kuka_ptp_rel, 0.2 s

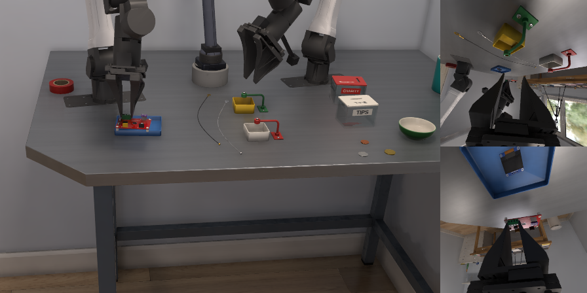R joints 6 -22 136 40 102 22, 301 -293 70, 46 -16 -87, 33 95 -1, 19. L joints 54 -21 138 18 76 -16, 219 31 94, 21 -70 -69, 97 25 4, 36. Camera 1465 -523 611, -83 32 -46, 33 94 5

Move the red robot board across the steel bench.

R: PTP_REL {A1 6.76, A2 4.73, A3 -3.60, A4 2.84, A5 6.03, A6 14.18}
R: GRIP(9.0)
